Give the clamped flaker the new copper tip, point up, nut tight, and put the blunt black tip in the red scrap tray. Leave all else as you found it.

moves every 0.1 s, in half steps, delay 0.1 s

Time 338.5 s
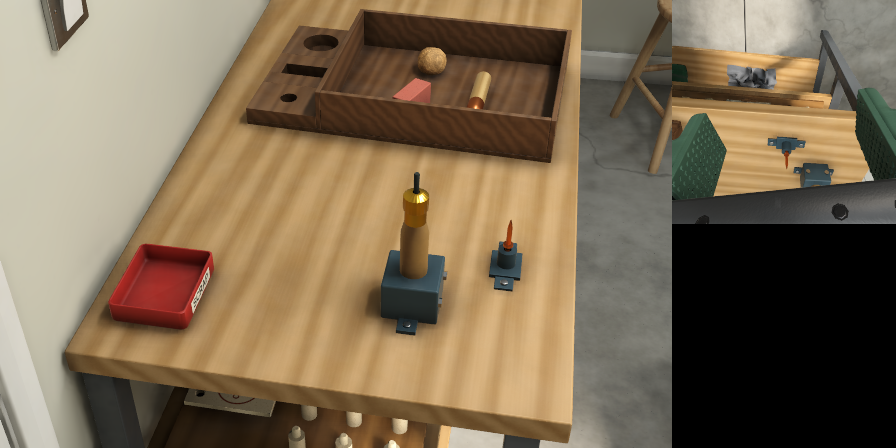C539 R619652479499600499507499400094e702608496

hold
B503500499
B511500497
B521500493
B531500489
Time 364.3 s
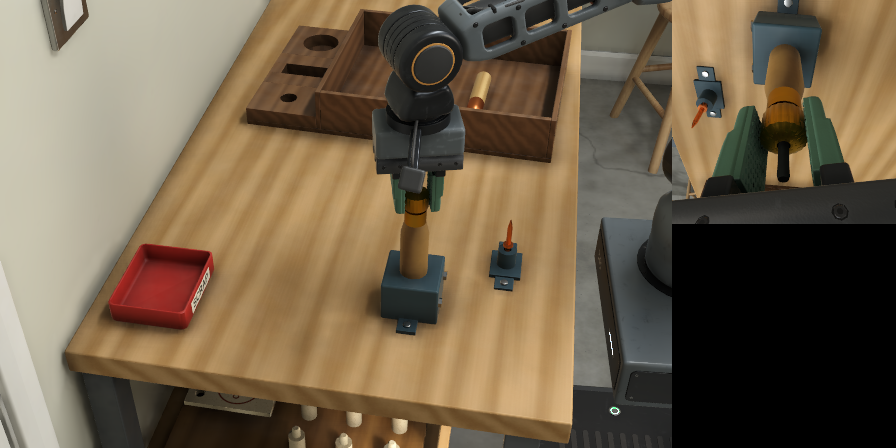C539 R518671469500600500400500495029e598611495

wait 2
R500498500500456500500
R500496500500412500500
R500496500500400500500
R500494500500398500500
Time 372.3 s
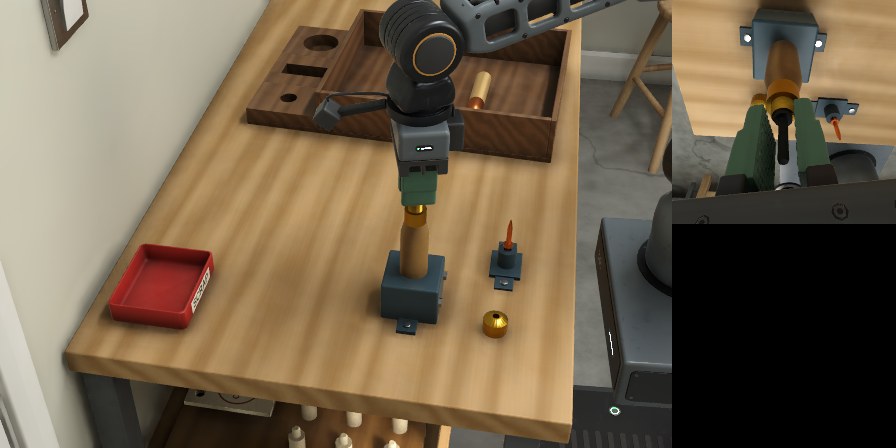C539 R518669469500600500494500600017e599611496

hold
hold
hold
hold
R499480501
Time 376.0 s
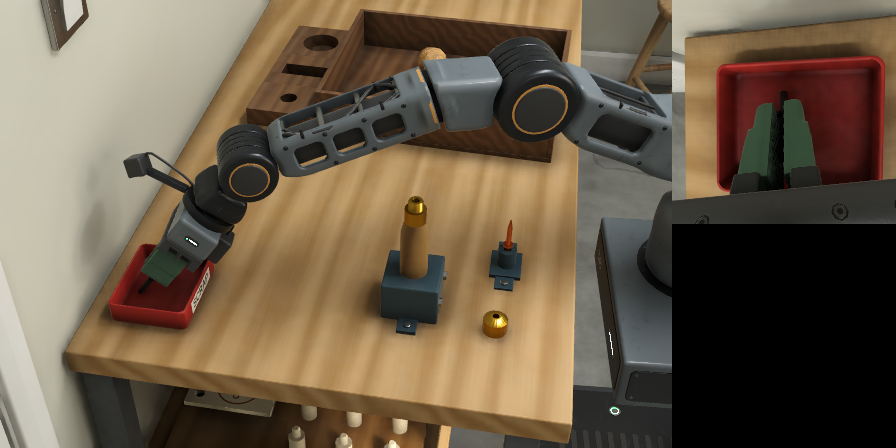C539 R438702475436576490505517598005e552648493

hold
hold
hold
hold
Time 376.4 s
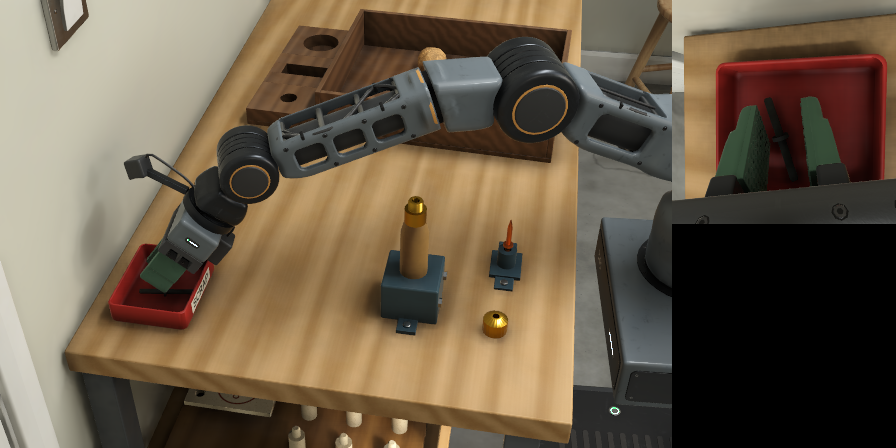C539 R438702475436577490505517598028e552648492

hold
hold
hold
hold
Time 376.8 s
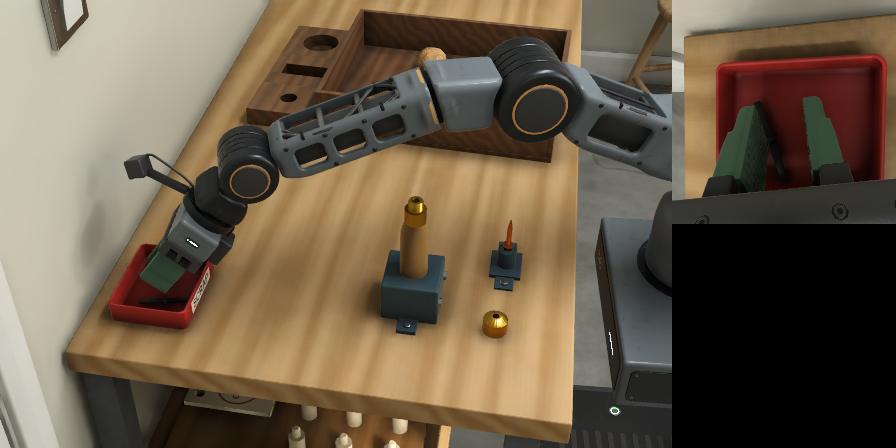C539 R438702475436577490505517598028e552648492

hold
R501478501
R504452502
R527432503502500493500
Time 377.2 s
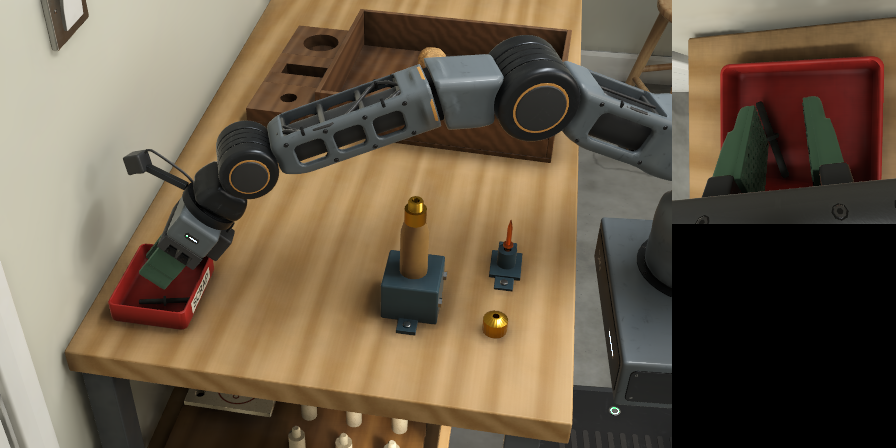C539 R438701475436577490505517598028e552648493

R552426504502500487500
R576432506502500485500
R589442508502498482500
R597450508502498482500
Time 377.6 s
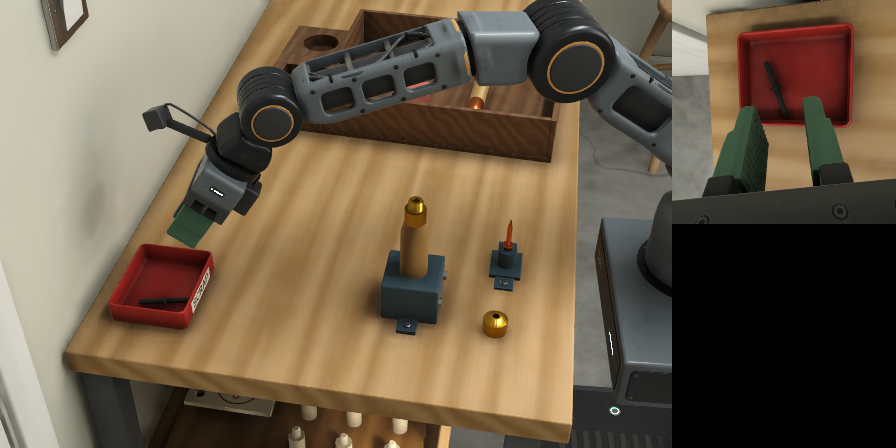C539 R451684476444582491506515599028e561636493

R603456509502498482500
R607460507502498482500
R607464507502498482500
R607468507505498482500
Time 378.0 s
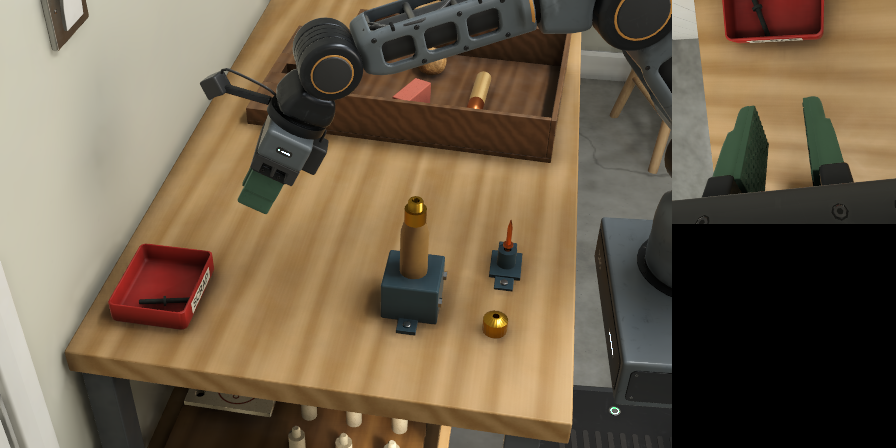C539 R474674478455589492506512599028e577621496

R609474509505498482500
R611478509502498482500
R611480509502498482500
R611486509504498480500
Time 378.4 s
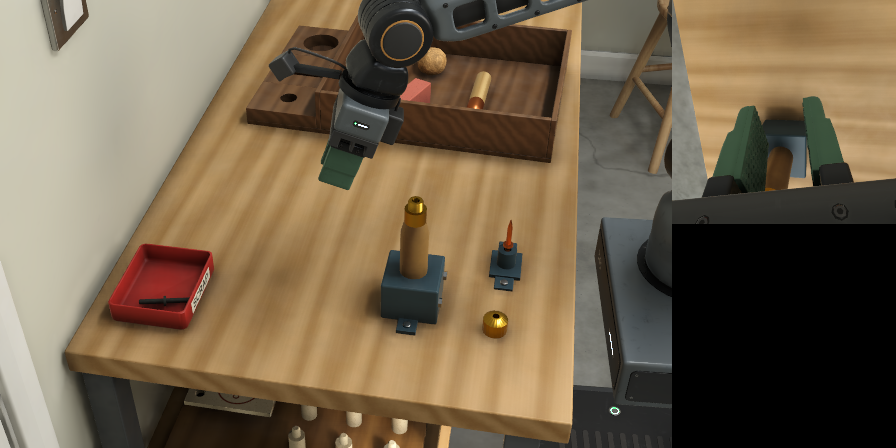C539 R498668480466594493506509599028e595612498

R611492509504498480500
R614500509502496482500
R614508509502496482500
R610522507505496482500
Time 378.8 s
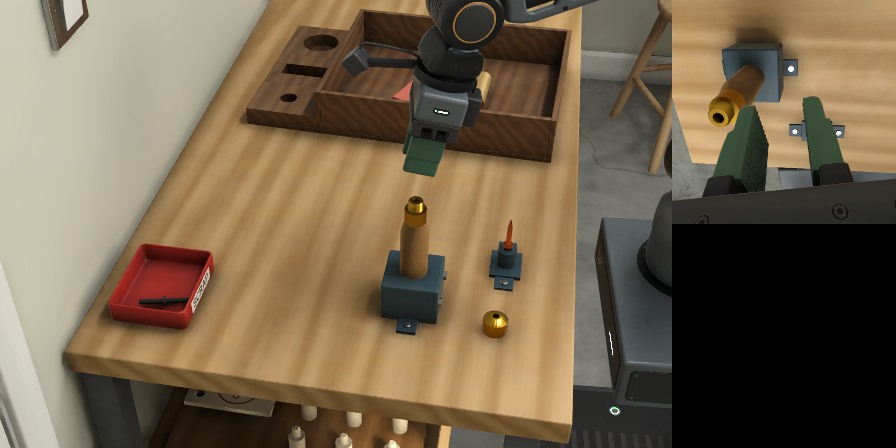C539 R523667483479598495505506600028e613608501

R604536507505496482500
R593556507504496480500
R576574506502496482500
R551582505504498483500
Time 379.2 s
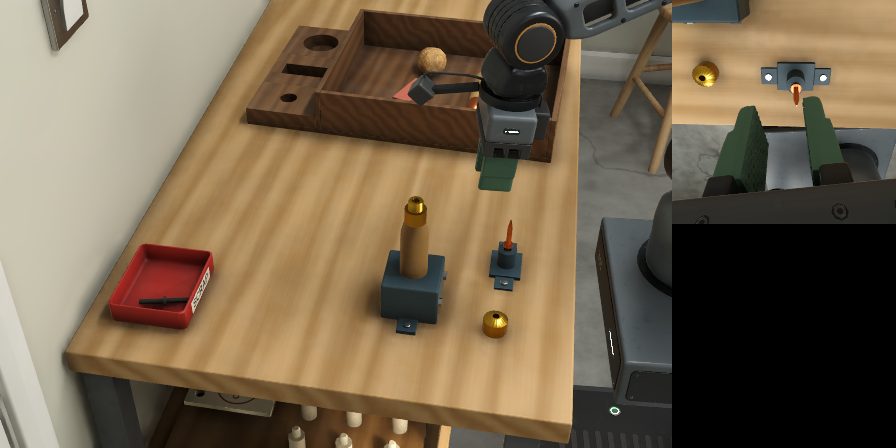C539 R544677484492600498502502600028e628608504

R528576504503498486500
R510546502
R503514500
hold
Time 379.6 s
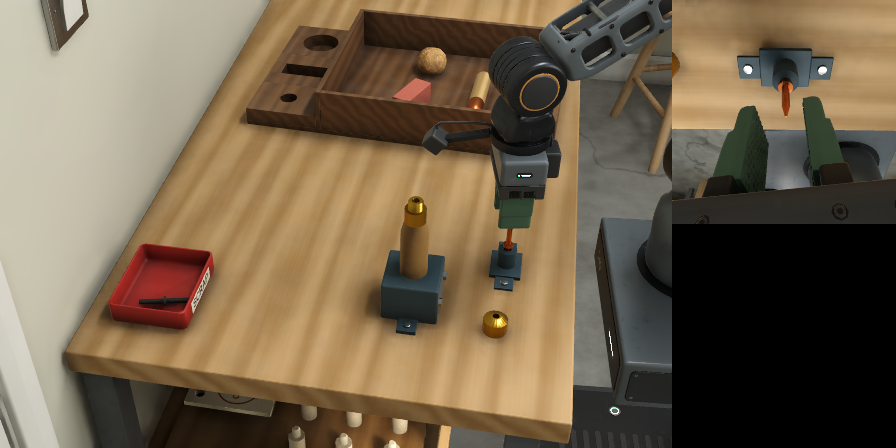C539 R550690485500600500501500600028e626608504

R500500500
R500502500500500500489
R500516503
R500532503500502500500
R501538501
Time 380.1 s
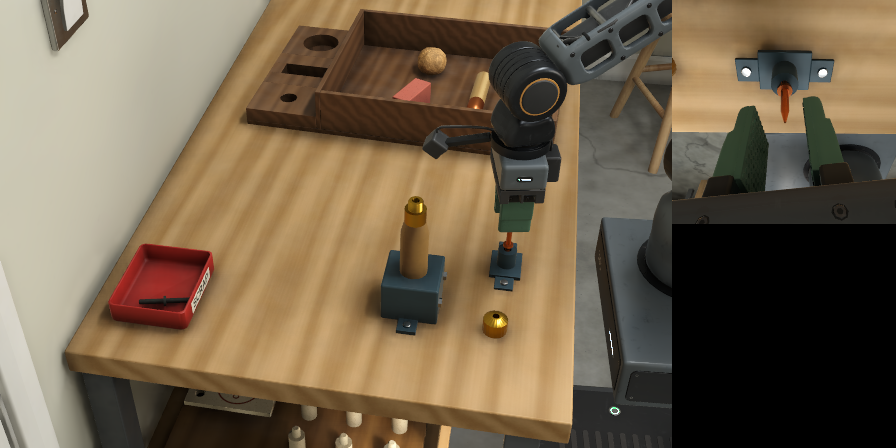C539 R550692485500600500501500600028e625608504

R501538501
R500530500
R500518500
R500510500
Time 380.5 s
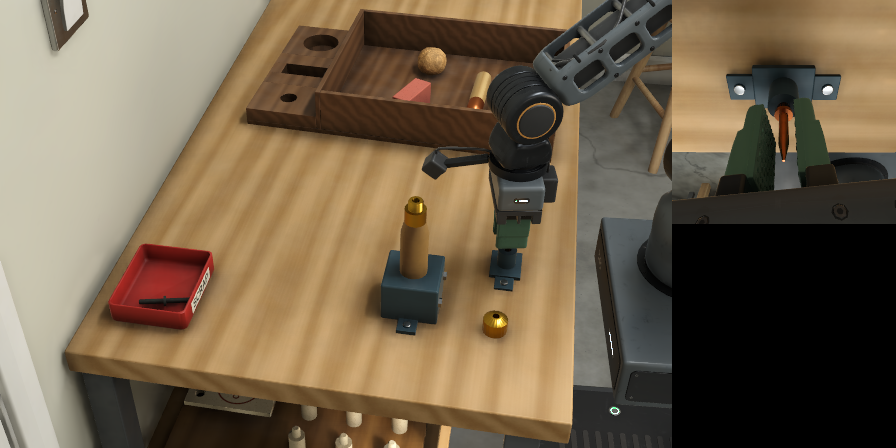C539 R550700485500600500502500600017e622608503

hold
hold
R500498500500500500482
hold
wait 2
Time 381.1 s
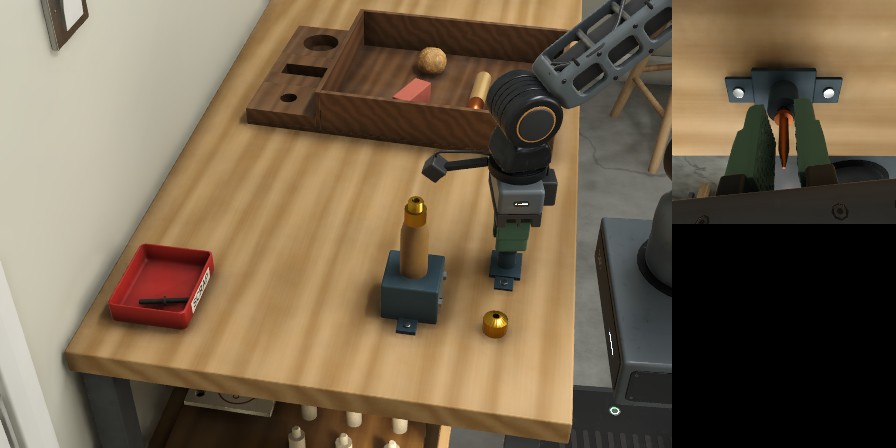C539 R550700485500600500502500600017e621608503

hold
hold
hold
hold
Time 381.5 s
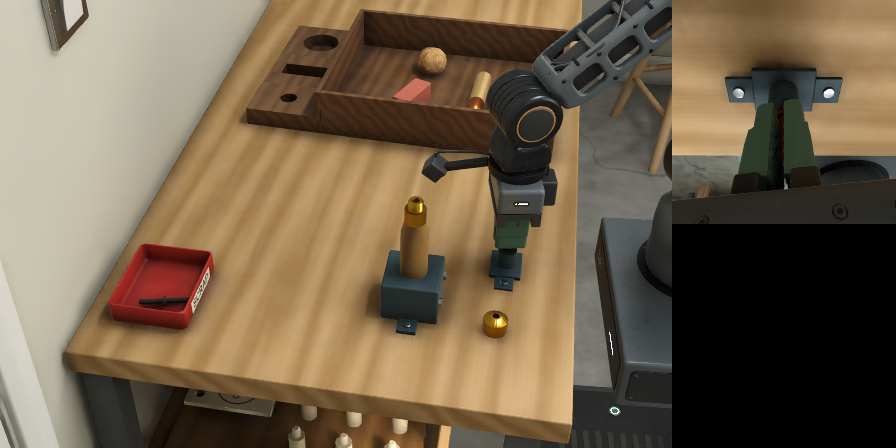C539 R550700485500600500502500600005e621608503

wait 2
R500482500
R500466500
R500460500
R497456500
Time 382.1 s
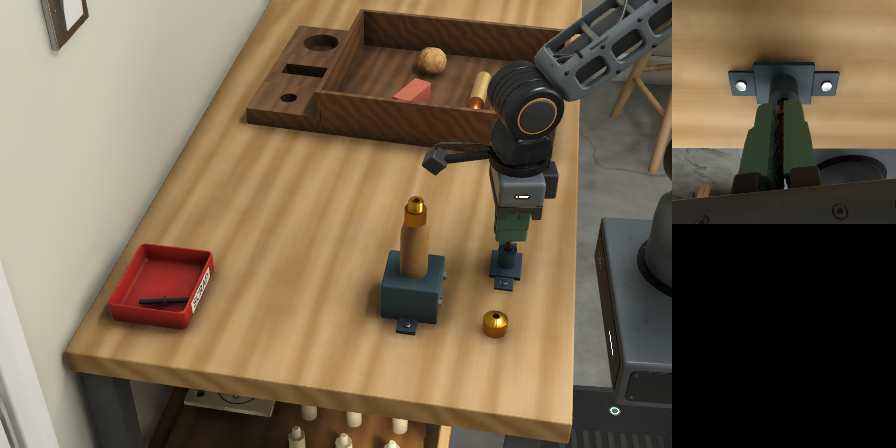C539 R550697485500600500502500600005e623608503

R485442492501498499500
R470426485
R453422478500496500500
R443426474500494500500
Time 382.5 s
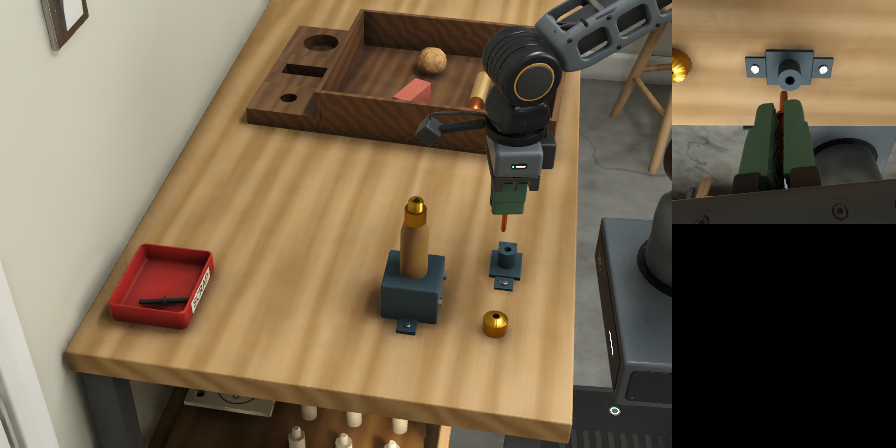C539 R546683484500600500501500600005e625608504

R436430469500494500500
R433434466500496500500
R431440466500496500500
R429446464500496500500
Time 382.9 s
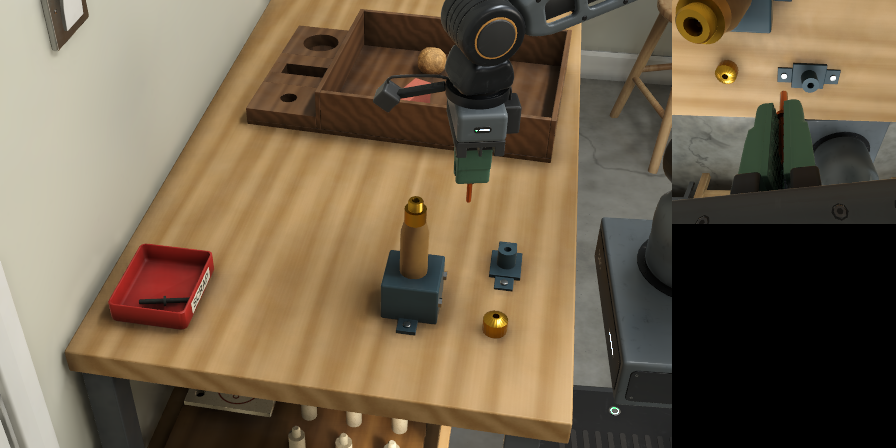C539 R533667477500600500497500600005e614608501

R435462468
R449482474499498501500
R471494486
R490500495
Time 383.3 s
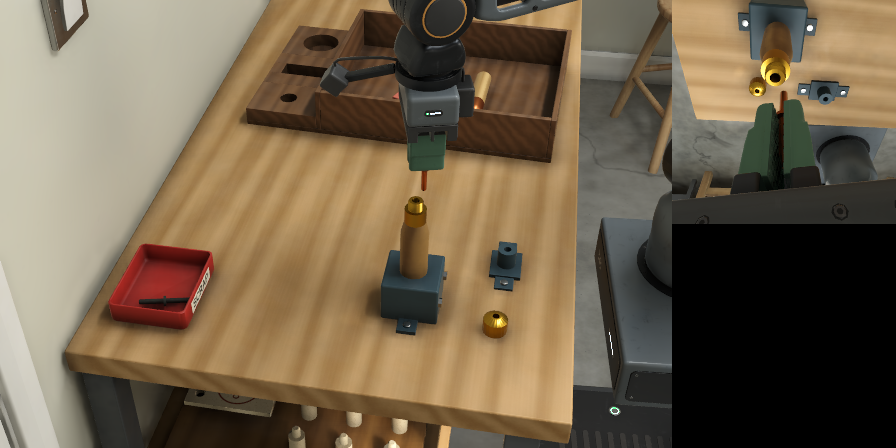C539 R520658470500600500495500600005e600610496

hold
hold
hold
R501508501
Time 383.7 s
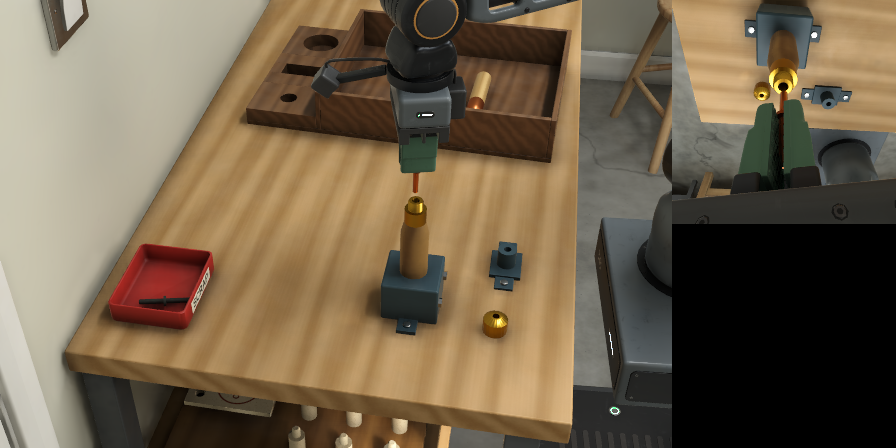C539 R518658469500600500494500600005e599611496

R501516501
R500518500
R500518500
R500520500
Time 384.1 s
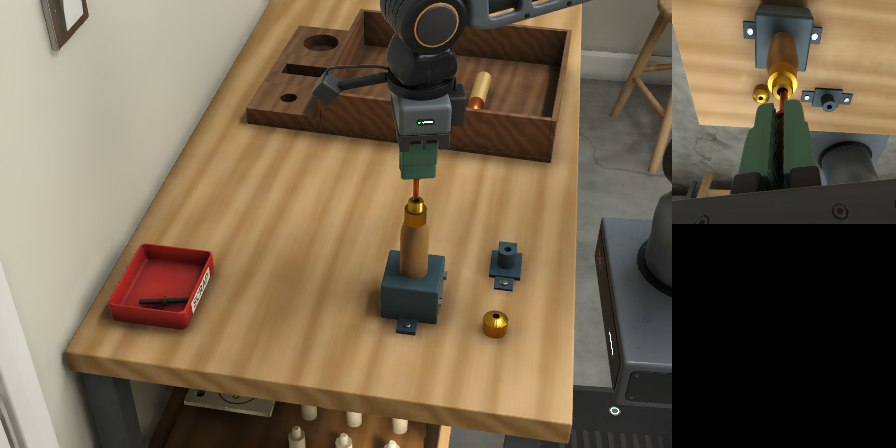C539 R518661469500600500495500600005e599611496

R500524500
R500524500
R500522500
R500516500
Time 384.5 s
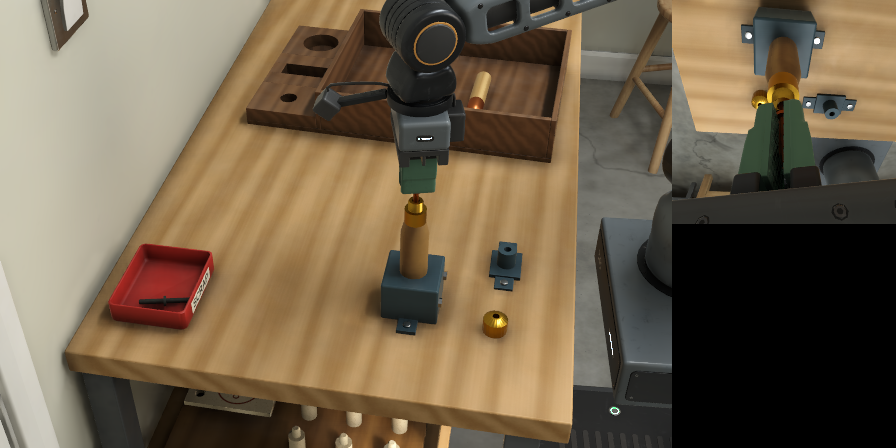C539 R518666469500600500495500600005e599611496

R500512500
hold
hold
R500502500500500500523
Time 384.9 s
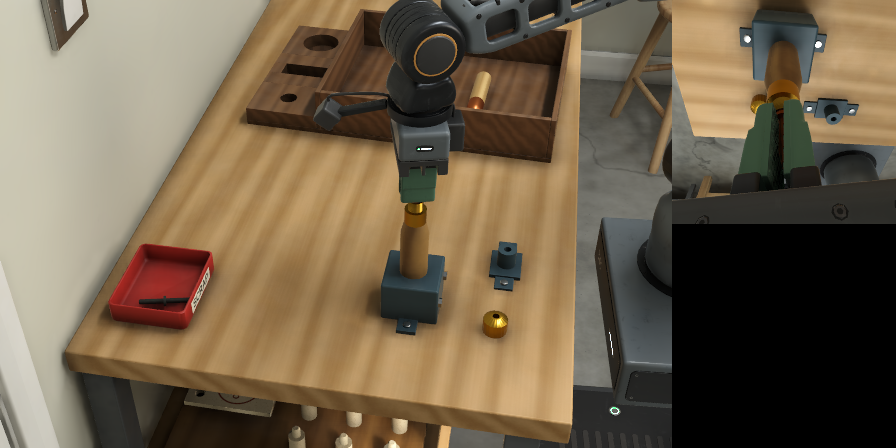C539 R518669469500600500495500600005e599611496

hold
hold
hold
hold
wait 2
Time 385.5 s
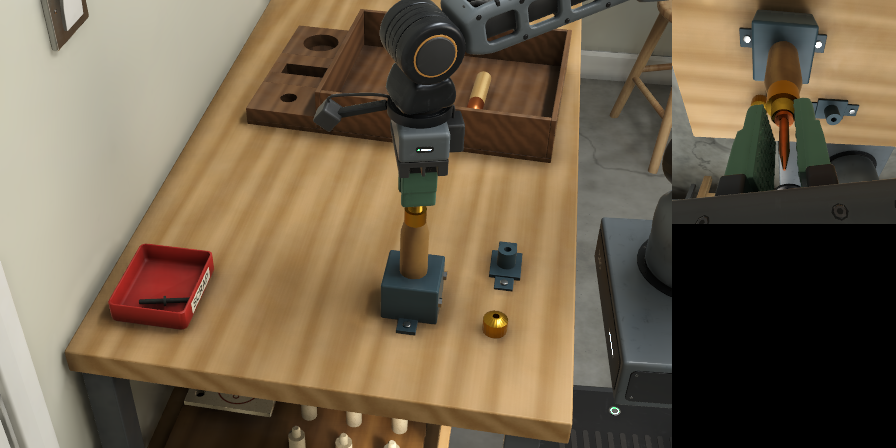C539 R518669469500600500495500600022e599611496

hold
R500492500500500500521
R500460500
R504428499500498500500
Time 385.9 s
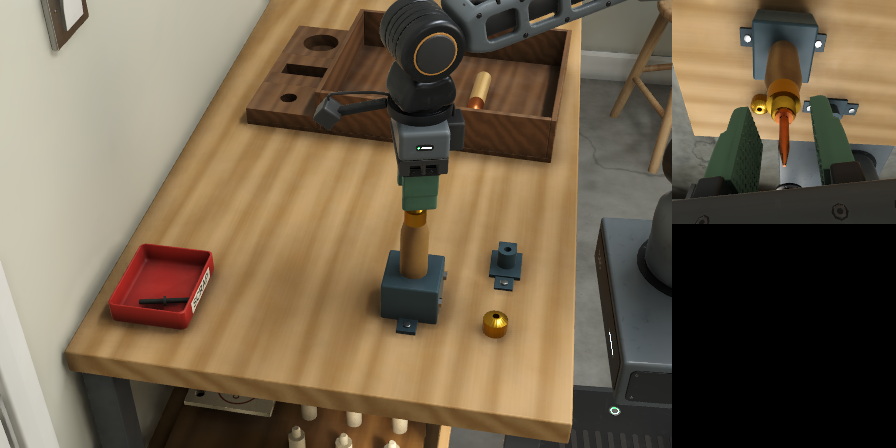C539 R518667469500600500495500600041e599611496

R522438488500494500500
R542468478500490500500
R559504467501486499500
R568534462501482499500
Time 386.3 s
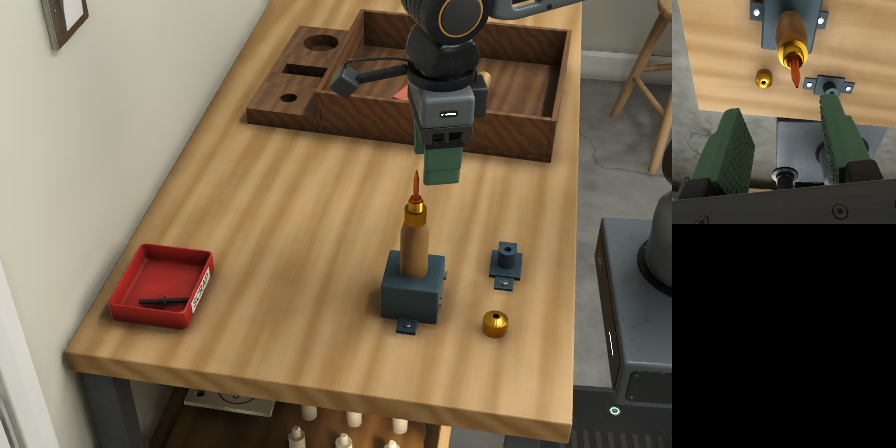C539 R525657466499600500489500599049e603610496

R561560466500484500500
R552576474499486499500
R539586480499488499500
R529590484500492500500
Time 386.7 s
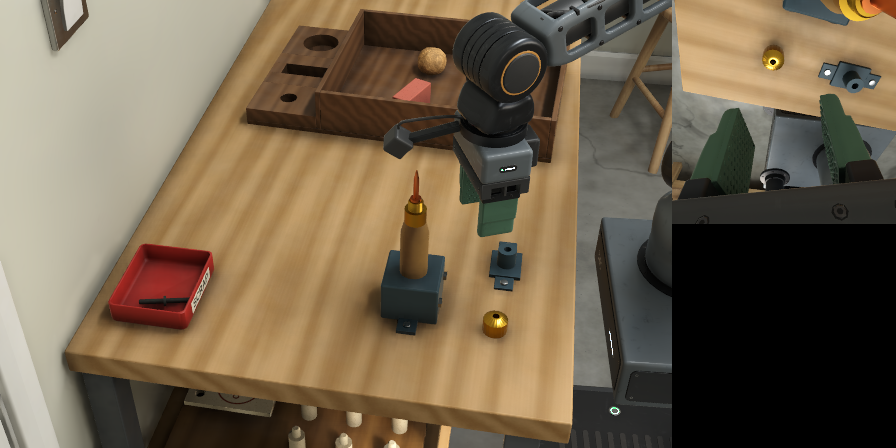C539 R538671459500600500477500597049e611608498

R520594490500494500500
R514594492
R507584496500498500500
R504570499499498501500
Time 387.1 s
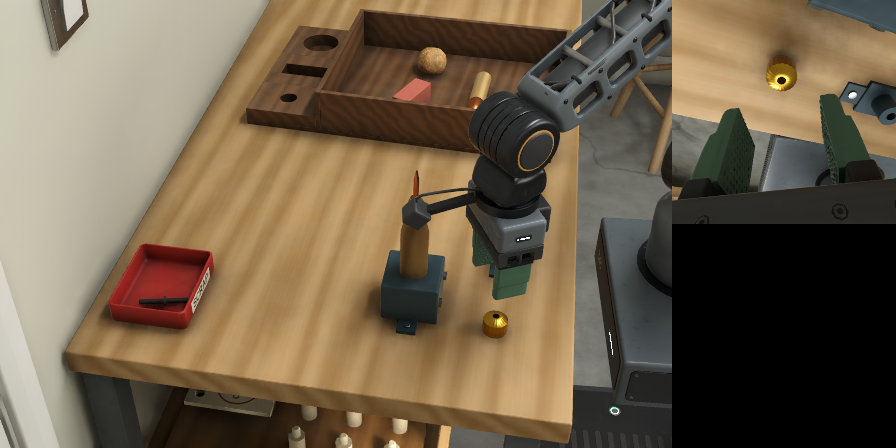C539 R542692456500600501473499596049e610609496

R503540500
hold
R500500500
hold
R500502500500500500490
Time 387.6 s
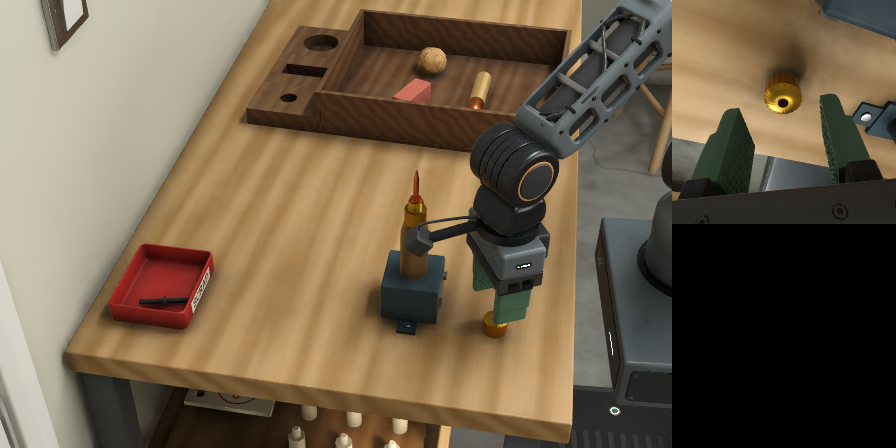C539 R542700456500600500473500596049e607609495

R500516500
R500532500
R499538499
R500536500
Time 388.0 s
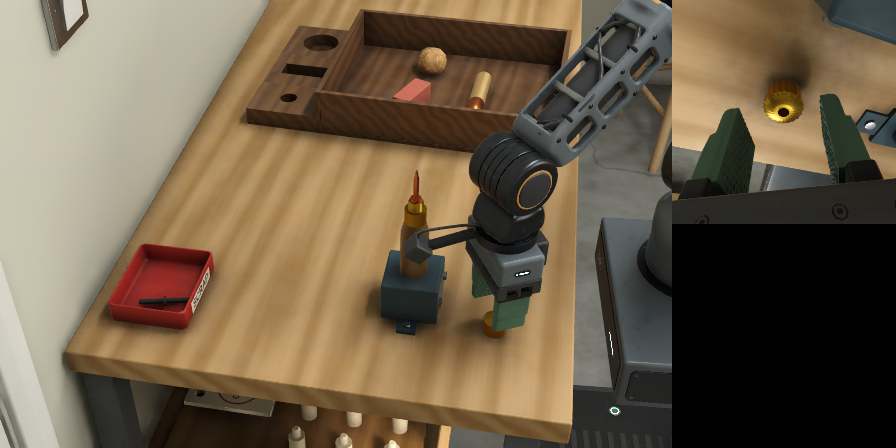C539 R542703456500600500473500596047e605610494

R500528500
R500520500
hold
R501502501
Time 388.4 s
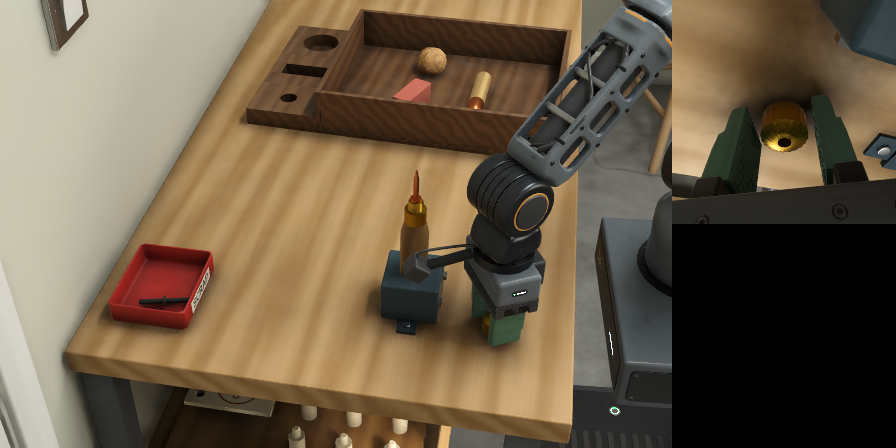C539 R542710456500600500473500596039e602611492

R501500501500500500461
hold
hold
hold
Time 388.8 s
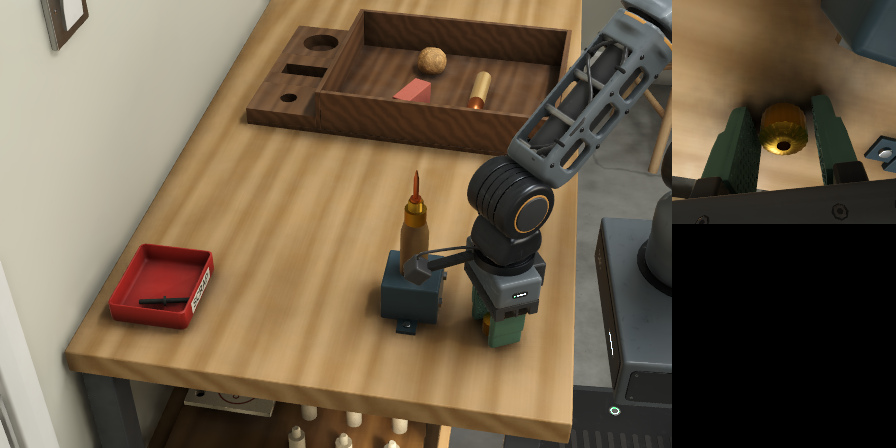C539 R542710456500600500473500596039e602611492

hold
hold
hold
hold
R497464500
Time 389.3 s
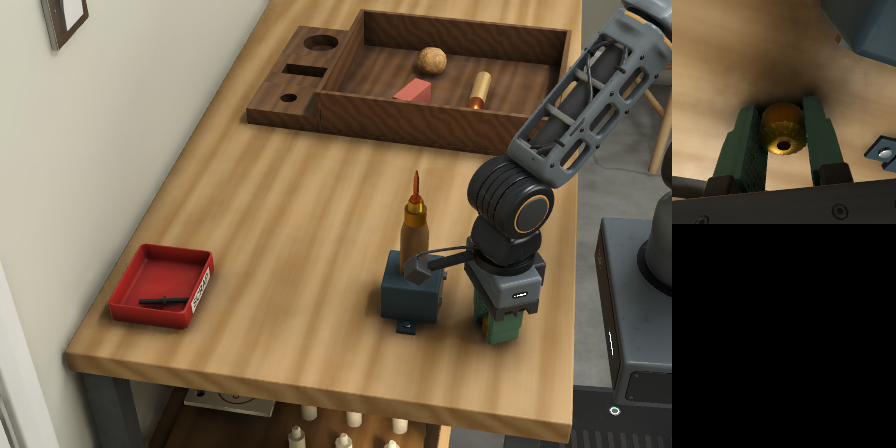C539 R542710456500600500473500596028e602611492

R497426500
R497408503
R493404504501502499500
R487402507500504497500
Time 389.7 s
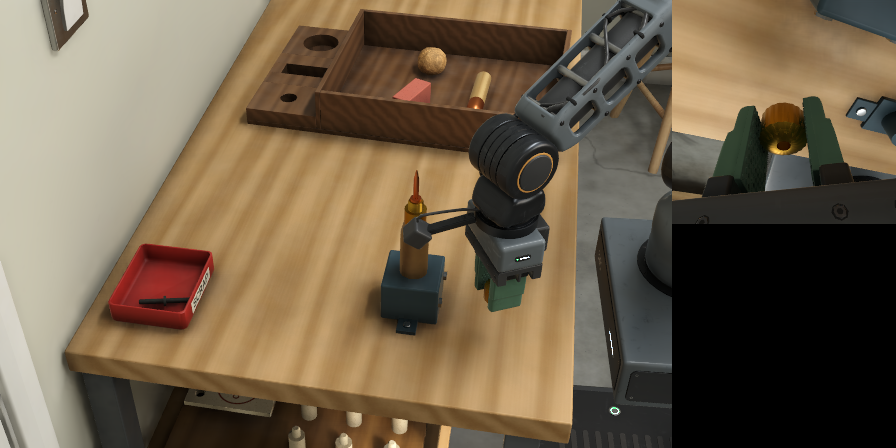C539 R542694457499600500473500596028e608609495

R484404509500506500500
R480406510500506500500
R474408513500508500500
R464414517500510500500
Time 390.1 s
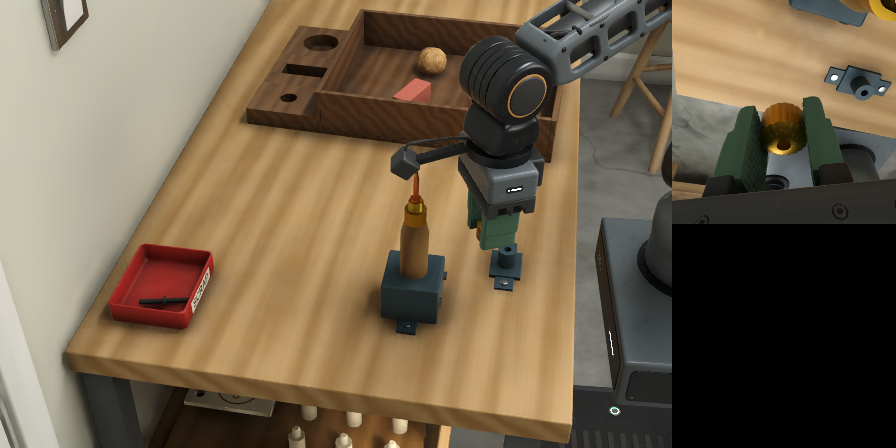C539 R538672459500600500477500597028e612608498

R455420525500512500500
R442434532501514499500
R435452535500516500500
R439488531500516500500
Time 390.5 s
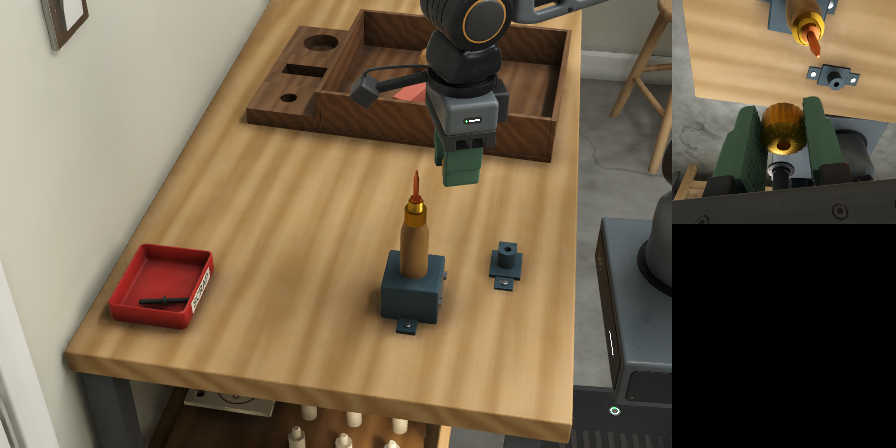C539 R527656464500600500487500599028e606609497

R452514528501512501500
R472516514
hold
R500500500500500500500
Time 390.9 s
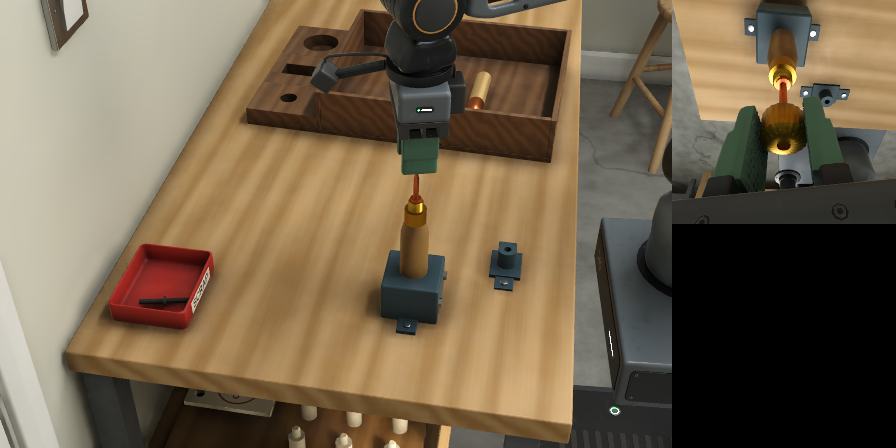C539 R518657469500600500494500600028e599611496

hold
R500502500
R501514499
R501528499
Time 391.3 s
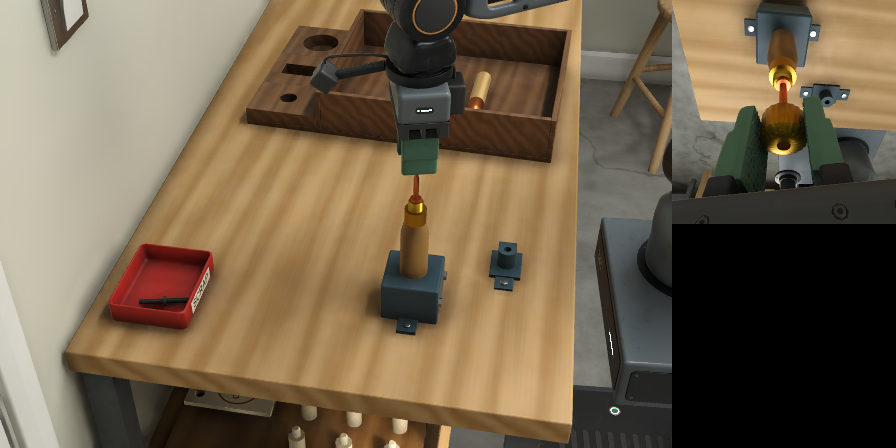C539 R518658469500600500494500600028e598611496

R503534500
R501534501
R500532500
R500532500
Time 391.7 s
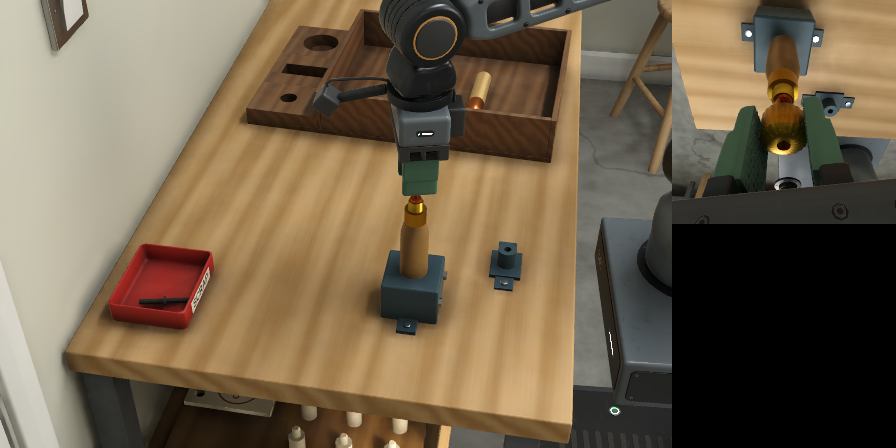C539 R518665469500600500494500600028e599611496

R500526500
R500520500
R500514500
R500510500
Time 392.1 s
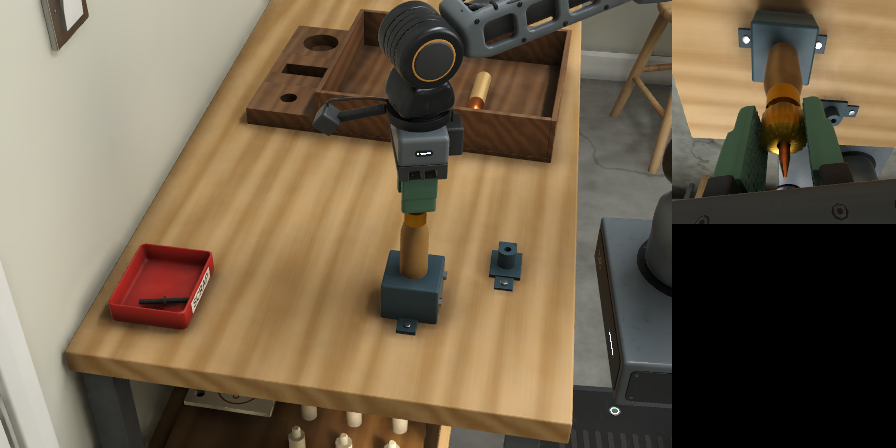C539 R518671469500600500494500600028e598611495

R500506500
hold
hold
R500502500500546500500
R500502500500592500500
